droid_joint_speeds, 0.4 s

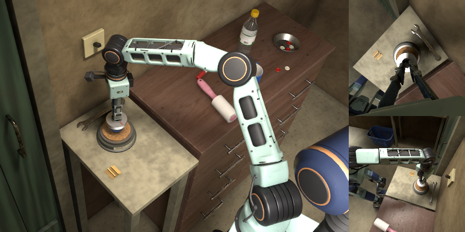R joints -139 -52 -125 75 -42 74 147, 608 -102 1019, -1 1 -100, 74 -67 -1, 16. Torso joints 389. Camera 82 629 2141, 25 -58 -78, -86 -51 10

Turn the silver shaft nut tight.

[0.03, -0.02, 0.06, 0.01, -0.05, 0.01, -0.28, 0.80, 0.000]
